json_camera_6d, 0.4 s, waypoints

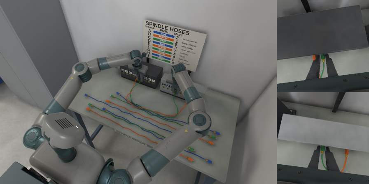R 260 -3 1243, 12 47 87, 89 34 -30, 19. L 15 -96 1329, 12 47 87, 89 34 -30, 19. Base. Camera 1006, 0 -66 -75
{"right": {"position": [0.260, -0.003, 1.243], "rotation": [0.439, -0.816, 0.377, 0.890, 0.339, -0.304], "gripper": 0.019}, "left": {"position": [0.015, -0.096, 1.329], "rotation": [0.437, -0.815, 0.381, 0.892, 0.336, -0.303], "gripper": 0.019}, "base": [0.000, 0.000, 0.000]}

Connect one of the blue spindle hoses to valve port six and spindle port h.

{"right": {"position": [0.325, 0.033, 1.163], "rotation": [0.763, -0.617, 0.194, 0.613, 0.593, -0.522], "gripper": 0.019}, "left": {"position": [-0.029, -0.101, 1.284], "rotation": [0.093, -0.903, 0.419, 0.995, 0.068, -0.073], "gripper": 0.019}, "base": [0.000, 0.000, 0.000]}
